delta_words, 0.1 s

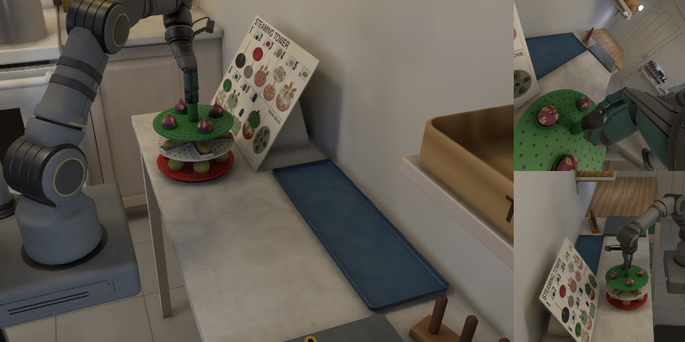R -147 448 1059, 0 100 0, 22 0 -98, 28, tips 13 18 104, 18 60 105, 3 57 105. Base. Camera 639, 0 53 85, 100 -1 0

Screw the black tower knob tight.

R right 0 ccw 29 open 3t500499500i500501500m500501500 B500500500
